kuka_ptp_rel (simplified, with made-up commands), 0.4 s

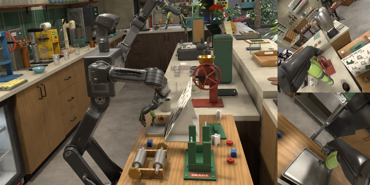R joints 88 15 -120 103 -60 70 68, 268 -56 50, 1 0 -100, -99 -10 -1, 29, tips 15 25 125, 21 69 126, 3 68 126, -13 69 122, -28 70 109. L joints 150 47 -101 86 105 -97 39, 431 254 592, 0 0 -100, -100 0 0, 96, tips 15 12 123, 21 -106 124, 4 -106 125, -13 -107 122, -28 -104 102. Torso joints 456. Base. Camera 563 -1758 767, -19 94 -28, 98 17 -7

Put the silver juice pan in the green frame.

R: PTP_REL {A1 -3.27, A2 -1.38, A3 -1.42, A4 -3.56, A5 -1.82, A6 -1.22, A7 -1.63}
